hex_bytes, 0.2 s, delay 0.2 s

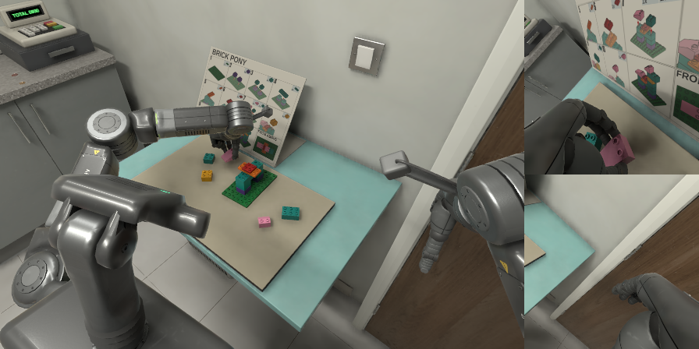R 258 387 267, 0 100 0, 53 0 85, 96, tips 15 -12 123, 21 106 124, 4 106 125, -13 107 122, -28 104 102. L -111 620 753, -1 100 0, 55 0 -84, 26, tips 15 -25 124, 24 -66 125, 7 -66 125, -10 -40 63, -21 -40 57. Base. Camera 681, -1 69 72, 100 1 0

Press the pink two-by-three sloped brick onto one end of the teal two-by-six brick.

8008008008008008000008008008008008008008008008008008008008008008008238447997FE8009C6E1A8008008008008008008008008008018017EA7F57FA7F4800800800
